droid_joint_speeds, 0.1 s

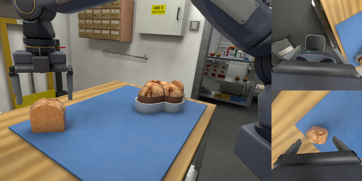R joints 17 51 -17 49 -5 72 63, 580 -480 107, 0 0 -100, -100 -2 0, 110. L joints -49 21 -4 91 -13 83 48, 349 -9 317, 0 0 -100, 0 -100 0, 110. Torso joints 541. Base. Camera 534 0 281, -40 -86 -31, -92 39 7

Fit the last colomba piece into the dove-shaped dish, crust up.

[0.05, 0.12, 0.01, 0.05, 0.02, -0.17, -0.01, 0.00, 0.00, 0.00, 0.00, 0.00, 0.00, 0.00, 0.00, 0.00, 0.000, 0.000, 0.000, 0.00]
